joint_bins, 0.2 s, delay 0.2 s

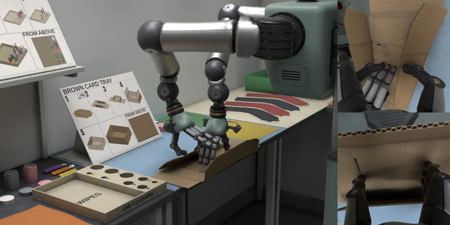R joints 96 6 -127 114 -54 -9 107, 366 -28 17, 1 0 -100, 7 100 0, 126, tips 0 -76 145, 23 74 146, 0 74 146, -23 74 147. L joints 92 15 -119 91 -69 24 -19, 408 87 51, -42 3 -91, 91 -6 -42, 36, tips 0 28 128, 23 -101 130, 0 -26 130, -23 -101 130. Torso joints 765. Base. Camera -444 1613 646, 51 -82 -25, -85 -52 -1

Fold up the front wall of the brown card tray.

128 128 128 128 128 128 128 238 128 129 128 128 128 128 128 128 128 128 128 128 127 128 128 129 128 127 129 72 128 128 128 128 128 128 128 128 128 128 128 128 128 128 128 128
